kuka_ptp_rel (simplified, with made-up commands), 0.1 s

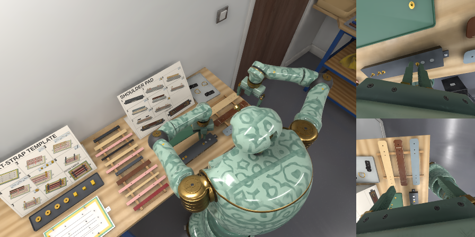R joints 96 65 -82 123 -126 119 -92, 394 -284 245, 0 0 -100, -94 -34 0, 110. L joints 79 7 -95 86 115 -106 93, 396 -14 67, -15 7 -99, -36 -93 -1, 14. Torso joints 353. Base. Camera -149 390 1277, 50 -24 -84, -47 -88 -3

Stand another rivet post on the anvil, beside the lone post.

R: PTP_REL {A1 -0.02, A2 0.08, A3 0.01, A4 0.01, A5 0.02, A6 -0.03, A7 -0.04}
L: PTP_REL {A1 0.03, A2 0.55, A3 1.07, A4 -2.59, A5 -0.81, A6 -0.30, A7 -4.94}
